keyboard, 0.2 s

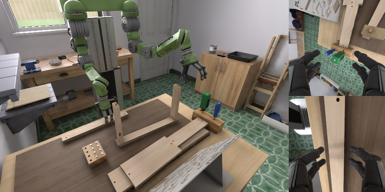R -264 639 784, -1 100 0, 57 0 -82, 64, tips 18 -40 146, 18 40 147, -18 40 146, -18 -40 146. L 296 371 806, 32 88 -36, -65 48 59, 89, tips 18 52 147, 18 -52 147, -18 -52 147, -18 52 147. Base. Camera 700, -1 52 86, 100 1 0

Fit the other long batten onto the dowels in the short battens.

R> f13 w2
